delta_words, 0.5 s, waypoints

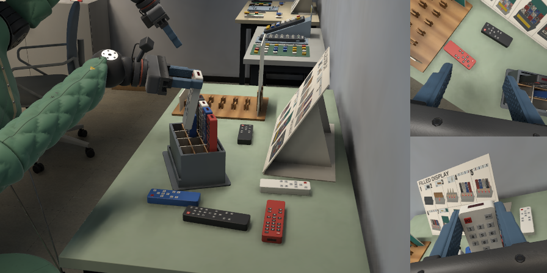R -23 336 1139, 96 18 20, 15 22 -96, 42. L -90 312 1464, 54 83 12, 20 1 -98, 68. Base. Camera 617, 0 39 92, 100 0 0

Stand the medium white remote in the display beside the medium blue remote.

R left 5 down 41 away 55 tipnear 11 ccw 1 tipright 12 close 10 L right 0 B500500500
